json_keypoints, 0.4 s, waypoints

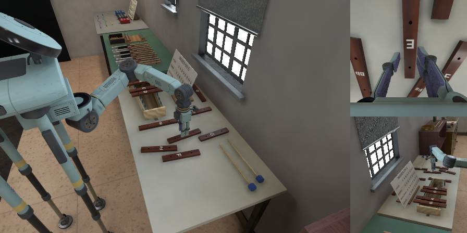R 679 -177 49, -1 1 -100, -8 -100 -1, 38. Base. Camera 243 -872 819, 38 68 -63, 87 -50 -1
{"arm": {"points": [679.8, -177.6, 169.2, 681.1, -147.8, 49.4, 676.5, -205.8, 49.0]}, "base": [0.0, 0.0, 0.000]}

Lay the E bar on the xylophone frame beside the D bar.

{"arm": {"points": [688.5, -181.4, 164.9, 690.8, -152.0, 45.1, 686.3, -209.9, 44.8]}, "base": [0.0, -0.1, 0.000]}
